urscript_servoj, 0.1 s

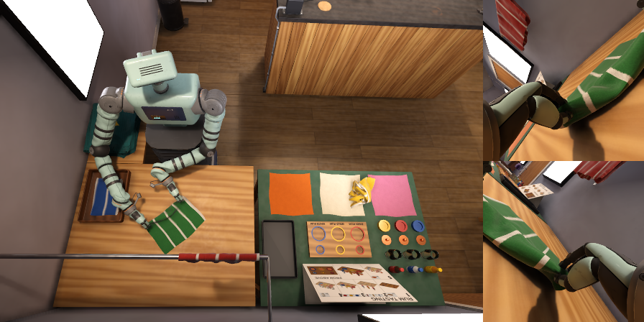R joints 30 32 -37 77 80 -23 -30, 561 -120 39, 35 32 -88, 65 59 48, 0, tips 13 33 103, 18 44 104, 2 40 105. L joints 27 -3 -58 79 4 -137 147, 420 37 38, 35 33 -88, -65 -59 -48, 0, tips 14 -36 102, 18 -47 104, 4 -46 104. Torso joints 314. Base. Camera 758 316 1495, -37 4 -93, 0 100 4
servoj([0.5223, 0.5602, -0.6496, 1.3431, 1.3935, -0.3999, -0.5181]) # right
rq_move(255) # right
set_thumb([0.013, 0.033, 0.103]) # right
set_index([0.018, 0.044, 0.104]) # right
set_middle([0.002, 0.040, 0.105]) # right
servoj([0.4645, -0.0497, -1.0170, 1.3869, 0.0730, -2.3909, 2.5611]) # left
rq_move(255) # left
set_thumb([0.014, -0.036, 0.102]) # left
set_index([0.018, -0.047, 0.104]) # left
set_middle([0.004, -0.046, 0.104]) # left
set_torso([0.314])
set_base([0.000, 0.000, 0.0000])

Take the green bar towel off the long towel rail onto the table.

servoj([0.4836, 0.5813, -0.6542, 1.3546, 1.4521, -0.3799, -0.5924]) # right
rq_move(254) # right
set_thumb([0.014, 0.045, 0.098]) # right
set_index([0.017, 0.037, 0.101]) # right
set_middle([0.004, 0.034, 0.102]) # right
servoj([0.4715, -0.0699, -1.0697, 1.3379, 0.1350, -2.4277, 2.6493]) # left
set_thumb([0.014, -0.045, 0.098]) # left
set_index([0.017, -0.041, 0.102]) # left
set_middle([0.004, -0.043, 0.103]) # left
set_base([0.000, 0.000, 0.0006])
